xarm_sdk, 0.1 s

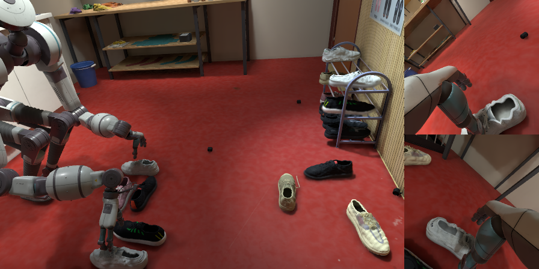R 731 -395 154, -10 0 -99, 5 -100 0, 108, tips 21 -7 153, 30 122 154, 6 122 155. L 564 239 155, -11 0 -99, -2 -100 0, 108, tips 21 6 154, 30 -122 155, 5 -122 155. Base. Camera 1389 -1088 1109, -25 82 -51, 97 22 -11
right.set_servo_cartesian([731.0, -395.0, 154.0, -179.8, 5.9, 2.9])
right.set_gripper_position(773)
right.move_thumb(21.4, -6.6, 153.1)
right.move_index(29.9, 122.0, 154.5)
right.move_middle(5.9, 122.0, 154.6)
left.set_servo_cartesian([564.4, 239.0, 155.0, -179.9, 6.1, -0.9])
left.set_gripper_position(769)
left.move_thumb(21.1, 6.0, 153.6)
left.move_index(30.3, -121.8, 154.7)
left.move_middle(5.5, -122.3, 154.8)
base.move(0.0, 0.0, 0.0)

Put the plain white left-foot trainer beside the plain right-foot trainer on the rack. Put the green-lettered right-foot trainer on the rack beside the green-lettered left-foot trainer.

right.set_servo_cartesian([737.0, -406.0, 127.0, -179.8, 5.9, 3.3])
right.set_gripper_position(771)
right.move_index(29.8, 121.8, 154.5)
right.move_middle(6.0, 122.1, 154.6)
left.set_servo_cartesian([565.4, 225.9, 128.0, -179.9, 6.1, -0.4])
left.move_thumb(21.1, 5.1, 153.6)
left.move_middle(5.5, -122.1, 154.8)
base.move(-0.2, -0.1, 0.0)
